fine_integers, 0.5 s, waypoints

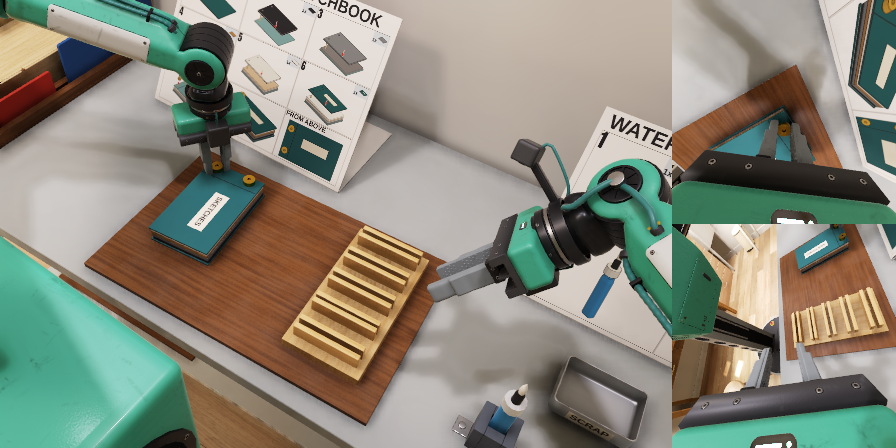R 464 -223 215, -39 62 -68, 91 15 -39, 36. L 568 218 53, 0 0 -100, 83 -55 0, 18. Base. Camera 44 -311 771, 57 32 -76, 56 -83 7
46448,-22345,21500,-16463,-16488,-2260,3622,56795,21808,5338,-27682,-14829,-10,1774,0,0,0

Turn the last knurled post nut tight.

46451,-22332,21504,-16459,-16485,-2265,3622,56797,21868,5156,-28467,-13229,5,0,1,1,1
